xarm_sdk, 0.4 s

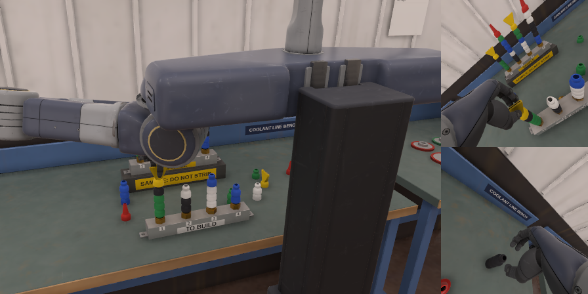R 704 -481 968, 6 -12 -99, 96 -25 9, 38, tips 15 20 124, 24 73 125, 6 73 125, -10 40 66, -22 39 60. L 424 174 1055, 6 -2 -100, -100 4 -6, 4, tips 15 -36 123, 23 -56 125, 5 -55 125, -10 -43 56, -22 -42 50. Base. Camera -546 363 1555, 86 -33 -40, -35 -94 2
right.set_servo_cartesian([704.2, -480.9, 967.9, 175.0, 6.0, 74.9])
right.set_gripper_position(338)
right.move_thumb(15.3, 20.0, 123.9)
right.move_index(24.0, 73.3, 125.1)
right.move_middle(6.0, 73.2, 125.1)
right.move_ring(-10.0, 40.3, 66.3)
right.move_little(-21.5, 38.7, 60.0)
left.set_servo_cartesian([424.3, 174.3, 1055.2, -176.5, -1.3, -92.4])
left.set_gripper_position(40)
left.move_thumb(15.5, -35.9, 123.4)
left.move_index(23.2, -56.0, 124.9)
left.move_middle(4.8, -54.7, 124.5)
left.move_ring(-10.1, -43.0, 55.7)
left.move_little(-22.1, -41.9, 50.4)
base.move(0.0, 0.0, 0.0)

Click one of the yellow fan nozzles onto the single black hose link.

right.set_servo_cartesian([704.5, -480.6, 966.7, 175.2, 6.0, 74.9])
right.set_gripper_position(337)
right.move_thumb(15.4, 20.2, 123.9)
right.move_index(23.6, 73.7, 125.2)
right.move_middle(6.0, 73.0, 125.1)
right.move_ring(-10.1, 40.5, 65.9)
right.move_little(-21.1, 39.1, 59.7)
left.set_servo_cartesian([419.8, 176.5, 1031.7, -177.1, -1.1, -92.5])
left.set_gripper_position(0)
left.move_thumb(19.7, -71.0, 105.4)
left.move_index(20.4, -38.8, 117.2)
left.move_middle(4.7, -37.4, 114.9)
left.move_ring(-10.2, -43.2, 55.6)
left.move_little(-21.4, -41.1, 51.0)
base.move(0.0, -0.1, 0.0)
